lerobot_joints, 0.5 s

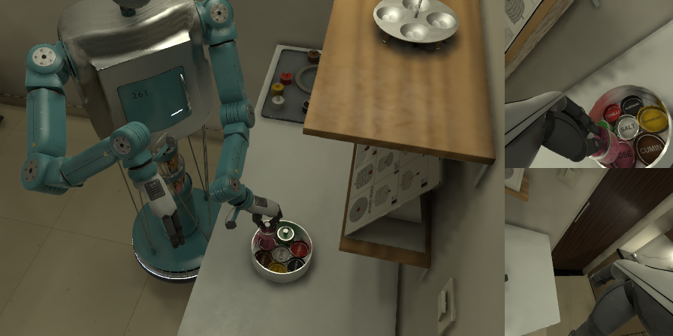R joints 69 23 -48 101 37 -102 49, 547 -125 392, 0 0 -100, 100 0 0, 96, tips 15 -12 123, 21 106 124, 4 106 125. L joints 39 -3 -38 66 -20 -104 99, 519 156 119, 2 4 -100, -33 -94 -5, 7, tips 15 -36 124, 21 -57 125, 4 -59 125. Torso joints 402. Base. Camera 1162 -214 1319, -56 28 -78, 47 88 -2
{"right_j1.pos": 69.2, "right_j2.pos": 23.2, "right_j3.pos": -48.0, "right_j4.pos": 100.6, "right_j5.pos": 36.9, "right_j6.pos": -102.2, "right_j7.pos": 49.5, "right_grip.pos": 100, "right_thumb_x.pos": 15.0, "right_thumb_y.pos": -12.0, "right_thumb_z.pos": 123.1, "right_index_x.pos": 21.2, "right_index_y.pos": 105.6, "right_index_z.pos": 124.3, "right_middle_x.pos": 4.0, "right_middle_y.pos": 106.3, "right_middle_z.pos": 125.3, "left_j1.pos": 38.7, "left_j2.pos": -2.6, "left_j3.pos": -38.0, "left_j4.pos": 65.5, "left_j5.pos": -20.2, "left_j6.pos": -104.4, "left_j7.pos": 99.0, "left_grip.pos": 8, "left_thumb_x.pos": 15.2, "left_thumb_y.pos": -35.7, "left_thumb_z.pos": 124.1, "left_index_x.pos": 21.3, "left_index_y.pos": -57.0, "left_index_z.pos": 125.2, "left_middle_x.pos": 3.7, "left_middle_y.pos": -58.9, "left_middle_z.pos": 124.8, "t1.pos": 402.4, "forward.pos": 0.0, "left.pos": 0.0, "turn_left.pos": 0.0}

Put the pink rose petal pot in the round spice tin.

{"right_j1.pos": 69.1, "right_j2.pos": 23.2, "right_j3.pos": -48.0, "right_j4.pos": 100.6, "right_j5.pos": 36.9, "right_j6.pos": -102.2, "right_j7.pos": 49.5, "right_grip.pos": 100, "right_thumb_x.pos": 15.0, "right_thumb_y.pos": -12.0, "right_thumb_z.pos": 123.1, "right_index_x.pos": 21.2, "right_index_y.pos": 105.6, "right_index_z.pos": 124.3, "right_middle_x.pos": 4.0, "right_middle_y.pos": 106.3, "right_middle_z.pos": 125.3, "left_j1.pos": 42.2, "left_j2.pos": -1.7, "left_j3.pos": -49.1, "left_j4.pos": 51.2, "left_j5.pos": -9.9, "left_j6.pos": -94.5, "left_j7.pos": 110.1, "left_grip.pos": 0, "left_thumb_x.pos": 15.2, "left_thumb_y.pos": -47.7, "left_thumb_z.pos": 120.1, "left_index_x.pos": 20.9, "left_index_y.pos": -49.1, "left_index_z.pos": 122.5, "left_middle_x.pos": 4.7, "left_middle_y.pos": -54.0, "left_middle_z.pos": 122.8, "t1.pos": 402.6, "forward.pos": -0.1, "left.pos": 0.0, "turn_left.pos": 0.0}
